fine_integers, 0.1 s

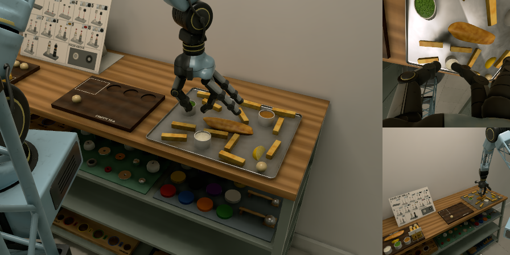R 539 -329 981, -1 -5 -100, -12 -99 5, 23, tips 0 -25 176, 30 125 157, 0 22 178, -30 125 157. Camera -404 -405 1600, 80 8 -60, 10 -99 1
53863,-32935,98105,30824,-1928,-62,2327,0,-2471,17566,3034,12484,15664,0,2187,17765,-3034,12492,15665

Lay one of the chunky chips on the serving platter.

51910,-39252,96991,30564,-4474,-132,2372,0,-2482,17558,3034,12495,15653,0,2224,17777,-3034,12471,15635
